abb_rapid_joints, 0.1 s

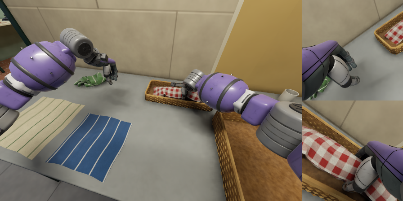R joints 105 11 -89 54 43 -52 59, 724 -35 30, 10 0 -99, 99 0 10, 51, tips 17 12 124, 21 79 125, 4 76 126, -13 75 122. L joints 85 56 -39 96 56 -78 27, 599 321 158, 0 0 -100, -100 0 0, 22, tips 15 -28 124, 21 -65 126, 4 -65 125, -12 -66 122. Torso joints 385. Base. Head 14 43. Camera 181 21 470, 71 18 -68, 25 -97 0
T_ROB_R: MoveAbsJ [105.0,11.2,-88.9,54.2,42.9,-52.4,59.2], vmax, fine, tool0;
T_ROB_R: g_MoveTo 50.8;
T_ROB_R: Set_thumb [17.0,11.7,124.3];
T_ROB_R: Set_index [21.2,78.7,125.4];
T_ROB_R: Set_middle [3.5,76.4,125.6];
T_ROB_R: Set_ring [-13.0,75.5,121.5];
T_ROB_L: MoveAbsJ [84.6,56.1,-39.3,96.3,55.6,-78.2,27.0], vmax, fine, tool0;
T_ROB_L: g_MoveTo 22.4;
T_ROB_L: Set_thumb [14.9,-27.9,124.2];
T_ROB_L: Set_index [20.9,-65.3,125.8];
T_ROB_L: Set_middle [4.2,-65.3,125.0];
T_ROB_L: Set_ring [-12.3,-66.0,121.5];
Set_torso [385.4];
Set_base [0.0,0.0,0.0];
Set_head [14.4,43.1];

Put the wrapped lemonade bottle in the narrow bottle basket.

T_ROB_R: MoveAbsJ [104.8,11.2,-88.9,53.9,42.8,-52.1,59.1], vmax, fine, tool0;
T_ROB_R: g_MoveTo 36.1;
T_ROB_R: Set_thumb [20.0,61.7,107.3];
T_ROB_R: Set_index [20.4,50.1,118.2];
T_ROB_R: Set_middle [4.2,59.6,120.7];
T_ROB_R: Set_ring [-12.5,69.4,120.4];
T_ROB_L: MoveAbsJ [84.6,56.2,-39.3,96.4,55.6,-78.2,27.1], vmax, fine, tool0;
T_ROB_L: g_MoveTo 22.7;
T_ROB_L: Set_thumb [14.9,-27.4,124.3];
T_ROB_L: Set_index [20.9,-65.2,125.8];
T_ROB_L: Set_middle [4.2,-65.9,125.8];
T_ROB_L: Set_ring [-12.3,-65.4,121.5];
Set_base [-0.1,0.0,0.0];
